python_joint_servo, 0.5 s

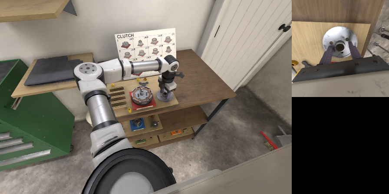R joints -17 96 99 102 85 80 -6, 667 -276 30, -1 0 -100, -98 -21 1, 50. Torso joints 656. Camera 243 -22 582, 61 -18 -77, -29 -96 0
arm.servo_j([-0.303, 1.683, 1.722, 1.773, 1.483, 1.399, -0.099])
arm.gripper.move(0.050)
torso.move(0.656)

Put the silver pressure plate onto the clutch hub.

arm.servo_j([-0.303, 1.684, 1.722, 1.775, 1.484, 1.399, -0.100])
arm.gripper.move(0.010)
